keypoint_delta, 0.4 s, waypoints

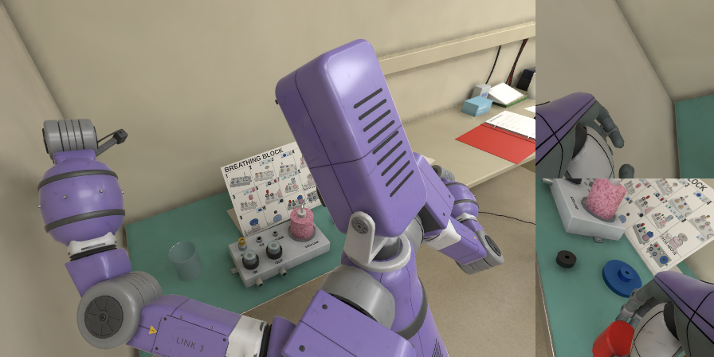R 432 834 817, 1 100 0, -91 0 41, 35, tips 15 20 124, 24 71 126, 6 70 125, -10 40 60. L -426 425 511, 0 100 0, 82 0 -57, 12, tips 17 -28 106, 17 -66 108, 6 -43 74, -10 -41 66. Base. Camera 910, -4 61 79, 100 7 0

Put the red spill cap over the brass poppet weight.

R420468441488500513509499485t501513497i499492499m500495498r500502496 L500500500500500499500500499t500501501i500501500m500500499r500500499 B500500500
